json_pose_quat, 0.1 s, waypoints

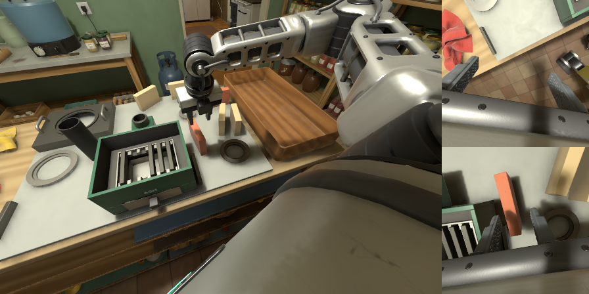R 450 -240 144, 27 -7 -96, -25 -97 0, 46. L 406 238 289, 26 0 -97, -84 -50 -23, 110. Base. Head -38 50. Camera 100 -48 470, 50 -40 -76, -62 -78 0
{"right": {"position": [0.450, -0.240, 0.144], "rotation": [0.017, 0.982, -0.126, 0.139], "gripper": 0.046}, "left": {"position": [0.406, 0.238, 0.289], "rotation": [0.066, -0.858, 0.497, -0.112], "gripper": 0.110}, "base": [0.000, 0.000, 0.000], "head": [-0.672, 0.871]}

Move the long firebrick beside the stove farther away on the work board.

{"right": {"position": [0.453, -0.228, 0.136], "rotation": [0.019, 0.982, -0.118, 0.147]}, "left": {"position": [0.407, 0.238, 0.289], "rotation": [0.064, -0.856, 0.501, -0.112]}, "head": [-0.665, 0.869]}
